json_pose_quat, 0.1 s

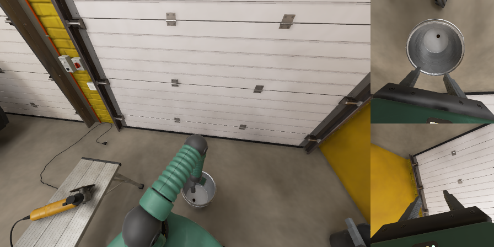R 631 -383 755, 93 30 -21, -31 95 -1, 68. L 478 274 403, 35 7 -93, -19 98 0, 70. Base. Head 43 45. Camera 93 55 1419, 52 49 -70, 68 -73 0
{"right": {"position": [0.631, -0.383, 0.755], "rotation": [0.622, -0.123, 0.767, 0.097], "gripper": 0.068}, "left": {"position": [0.478, 0.274, 0.403], "rotation": [0.182, -0.093, 0.979, 0.018], "gripper": 0.070}, "base": [0.000, 0.000, 0.000], "head": [0.751, 0.780]}

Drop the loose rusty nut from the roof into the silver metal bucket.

{"right": {"rotation": [0.622, -0.124, 0.767, 0.096]}, "left": {"position": [0.478, 0.274, 0.420], "rotation": [0.181, -0.093, 0.979, 0.018]}, "head": [0.750, 0.780]}
